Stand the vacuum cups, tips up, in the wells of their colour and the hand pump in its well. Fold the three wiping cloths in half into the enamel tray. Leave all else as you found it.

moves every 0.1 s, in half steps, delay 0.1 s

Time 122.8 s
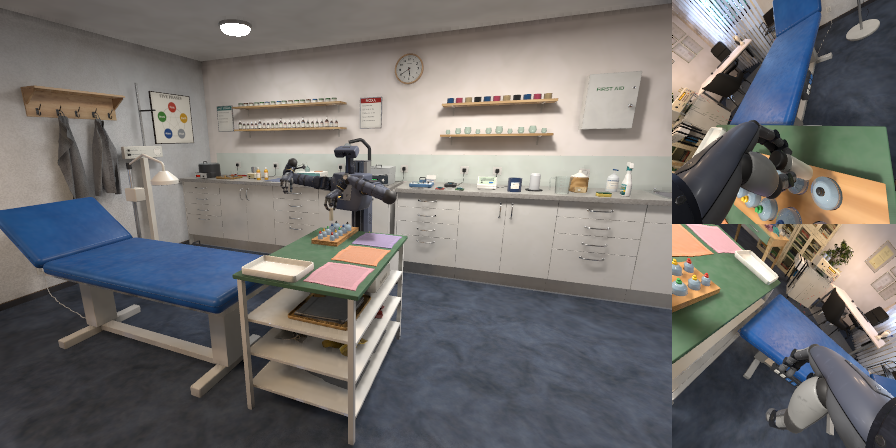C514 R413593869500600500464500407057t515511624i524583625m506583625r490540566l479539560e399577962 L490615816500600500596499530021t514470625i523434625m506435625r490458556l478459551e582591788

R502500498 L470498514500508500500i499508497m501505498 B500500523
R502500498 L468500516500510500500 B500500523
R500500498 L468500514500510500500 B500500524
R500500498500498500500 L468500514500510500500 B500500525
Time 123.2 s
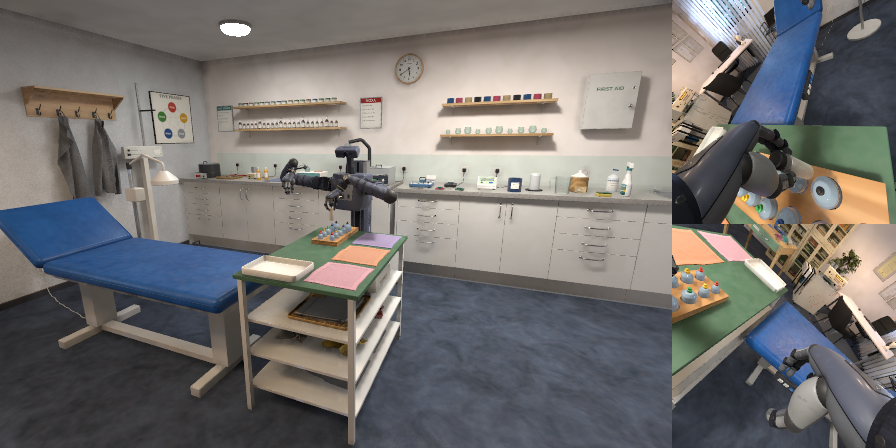C514 R417593860500600500471500404057t515511624i524583625m506583625r490540566l479539560e396577952 L490615816500600500595500530021t514470625i523435625m506435625r490458556l478459551e584591790

L468498514500508500500 B500500524
L466498514500508502500 B500500524
L466500516500510502500 B500500524
L468500516500510500500 B500500524
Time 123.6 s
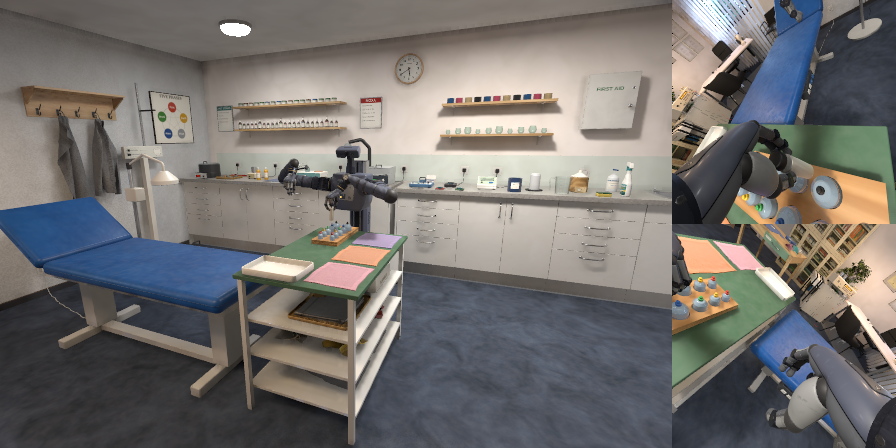C514 R421593852500600500479500402057t515511624i524583625m506583625r490540566l479539560e393577941 L491615816500600500595500531021t514470625i523435625m507435625r490458556l478459551e585591793

L468500514500510500500 B500500523
R500500502 L466500514500510500500 B500500523
L468500514500510500500 B500500522
L468498514500508500500t503486495i499507498 B500500522
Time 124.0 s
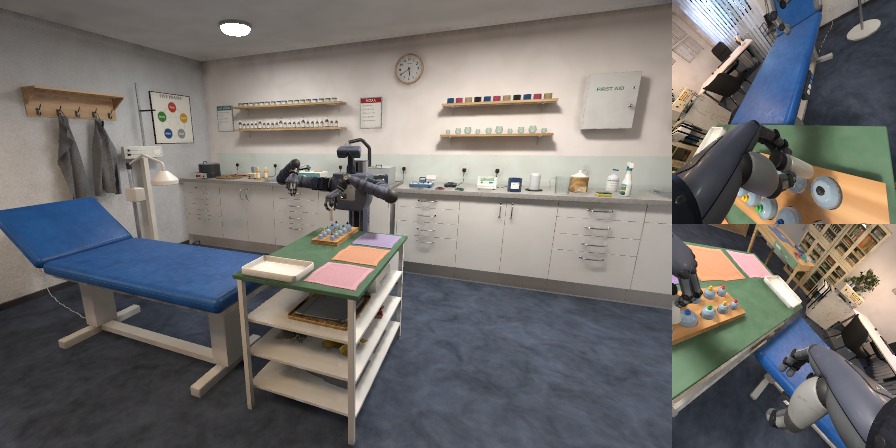C514 R426593844500600500486500401057t515511624i524583625m506583625r490540566l479539560e392577931 L490615816500600500595500530021t514471625i523435625m507435625r490458556l478459551e586591796

R500498502500502500500 L470498514500508500500 B500500521
L470498512500508502500 B500500520
R497500504 L470500512500508502500 B500500519
L472500512500508500500 B500500519
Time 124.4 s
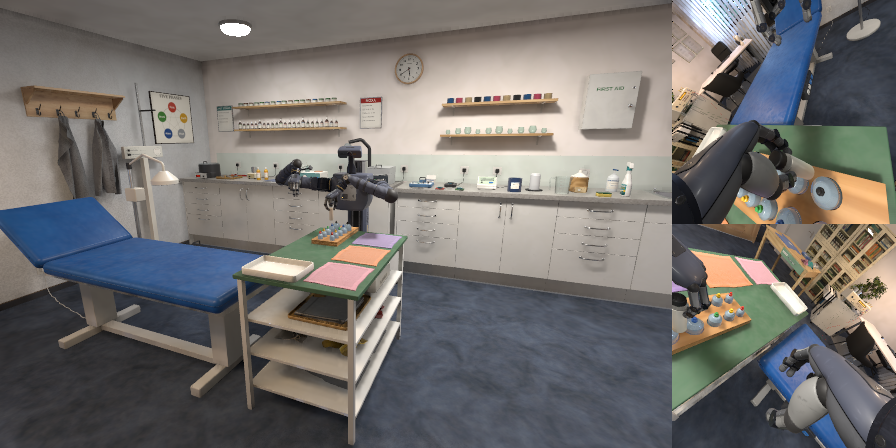C514 R431593837500600500492500400057t515511624i524583625m506583625r490540566l479539560e391577922 L490615816500600500595500530021t515470624i524434625m507435625r490458556l478459551e586591798

R497500504 L474500513500508500500 B500500518
L474500513500508500500 B500500517
R497500504500502500500 L476500511500508500500e476490499 B500500515
R496500503 L476498511500506500500e480494497 B500500514
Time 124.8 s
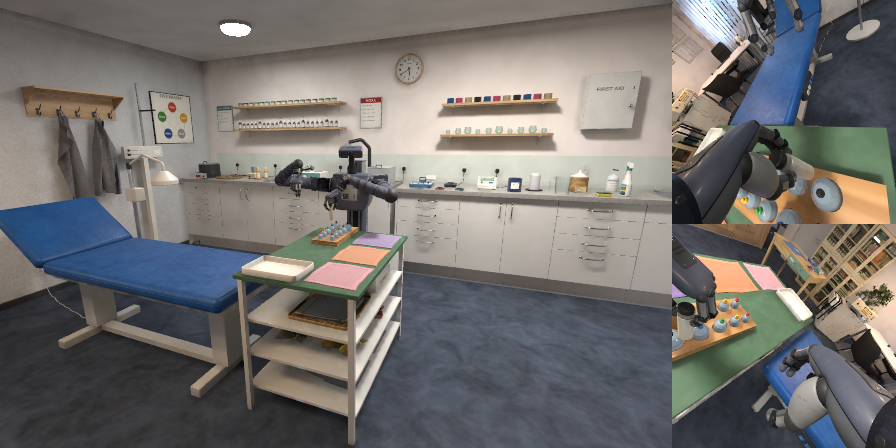C514 R435593832500600500497500400057t515511624i524583625m506583625r490540566l479539560e391577915 L490615817500600500596500529021t515470624i524434625m507435625r490458556l478459551e586591801

R496500503 L478498511500506500500e476496499 B500500513
R497498504 L481500510500506500500 B500500512
R497498504500502500500 L483498508500506502500 B500500510
R497500506 L485502506 B500500508
